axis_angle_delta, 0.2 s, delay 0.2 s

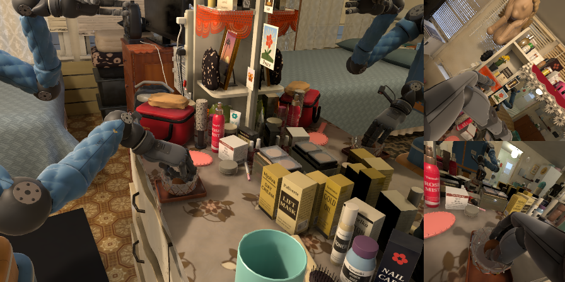R 625 -137 872, 26 17 -95, 86 -49 14, 21, tips 16 26 124, 25 63 125, 6 65 125, -13 40 66. L 512 122 1289, 68 -73 0, -73 -68 3, 96, tips 17 13 122, 29 -106 124, 6 -107 125, -18 -107 121. Camera 412 -878 1369, 34 82 -45, 93 -36 4

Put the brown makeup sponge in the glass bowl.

right position: 0.0 0.0 0.0; gripper: 3.6; thumb: 0.0 -0.7 0.0; index: 0.1 1.1 0.0; middle: 0.0 0.9 0.0; ring: 0.0 0.0 0.1
left position: 0.0 0.0 0.0
